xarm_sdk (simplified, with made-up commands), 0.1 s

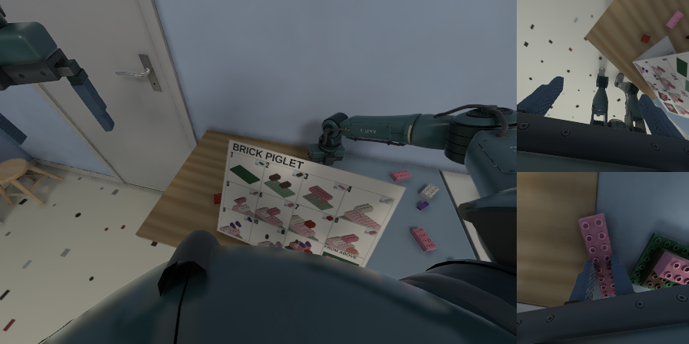R 508 -366 802, 1 0 -100, -18 -98 0, 25. L 407 199 1186, 0 0 -100, 0 -100 0, 110. Base. Head -15 50. Camera 104 -20 1366, 62 -17 -77, -26 -97 0
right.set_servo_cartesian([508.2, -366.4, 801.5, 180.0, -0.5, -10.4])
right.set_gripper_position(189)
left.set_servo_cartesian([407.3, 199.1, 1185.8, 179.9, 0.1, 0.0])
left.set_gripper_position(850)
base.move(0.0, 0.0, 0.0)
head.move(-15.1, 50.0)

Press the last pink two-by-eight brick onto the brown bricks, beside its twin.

right.set_servo_cartesian([504.3, -369.5, 826.5, 180.0, -0.5, -3.4])
right.set_gripper_position(3)
left.set_servo_cartesian([407.1, 199.0, 1186.2, 179.9, 0.0, 0.0])
head.move(-15.0, 49.9)
